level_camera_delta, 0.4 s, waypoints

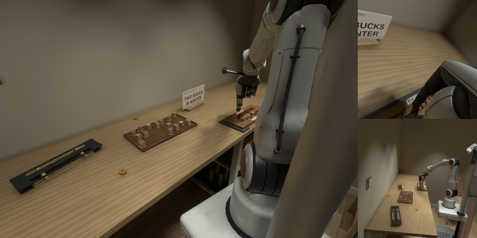R 311 373 877, 0 100 0, 26 0 97, 4, tips 22 49 176, 22 83 178, 10 64 89, -15 61 79, -32 59 72. Base. Camera 1264, -1 46 89, 100 2 0

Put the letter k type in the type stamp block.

R500500501501468501496t501507498i501493498m500499500r500500499l501499500 B500500500
